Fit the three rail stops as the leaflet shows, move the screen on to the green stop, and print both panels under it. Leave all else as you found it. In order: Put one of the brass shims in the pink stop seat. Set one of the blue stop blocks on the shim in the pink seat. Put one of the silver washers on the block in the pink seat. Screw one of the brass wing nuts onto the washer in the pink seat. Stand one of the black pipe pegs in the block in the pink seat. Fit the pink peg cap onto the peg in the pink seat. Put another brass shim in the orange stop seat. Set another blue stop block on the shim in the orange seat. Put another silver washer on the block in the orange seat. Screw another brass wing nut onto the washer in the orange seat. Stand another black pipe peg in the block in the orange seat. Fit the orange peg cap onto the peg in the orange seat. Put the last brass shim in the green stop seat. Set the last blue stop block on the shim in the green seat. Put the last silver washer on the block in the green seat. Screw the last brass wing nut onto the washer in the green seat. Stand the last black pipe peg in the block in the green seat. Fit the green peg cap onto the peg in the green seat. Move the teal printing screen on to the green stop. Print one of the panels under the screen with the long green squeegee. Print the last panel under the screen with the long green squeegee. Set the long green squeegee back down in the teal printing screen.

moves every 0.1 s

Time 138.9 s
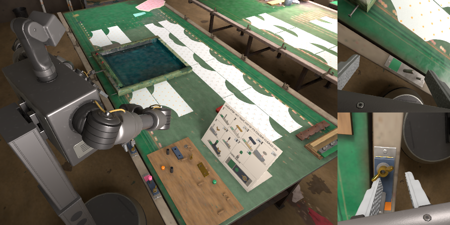C544 R434785470500600500429500429039e484693442 L381756562548585524570479432110e298657548

R516500490
R513500485
R510501483
R504501483
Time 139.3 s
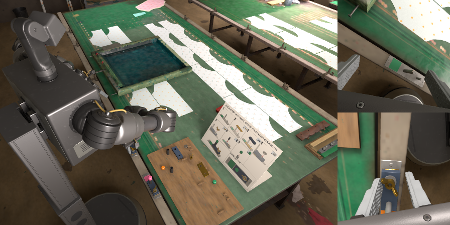C544 R440785465500600500429500429040e489693438 L381756562548585524570479432110e298657548

R497500485
R491500488
R487500492
R483500496
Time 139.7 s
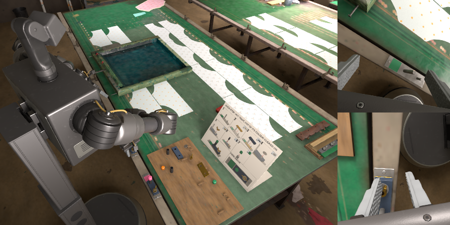C544 R437785460500600500429501429040e489695436 L381757563548585524570479432110e298657548

R482500501
R483500507
R485500512e485498512
R488500516
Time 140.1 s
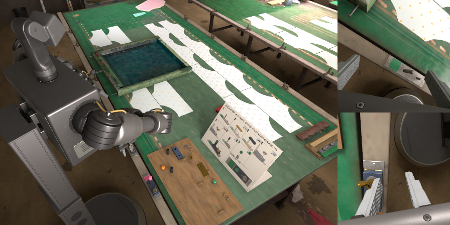C544 R431786462500600500429500429040e484695440 L381756562548585524570480432110e298657548

R494499518
R500499516
R506500513
R511500510
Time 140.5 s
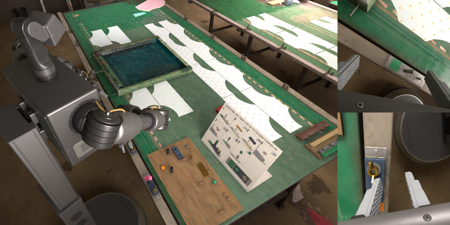C544 R430786468500600500429500429039e481694443 L381756562548585524570479432110e298657548

R515500507
R514500503
R508500501
R503500500
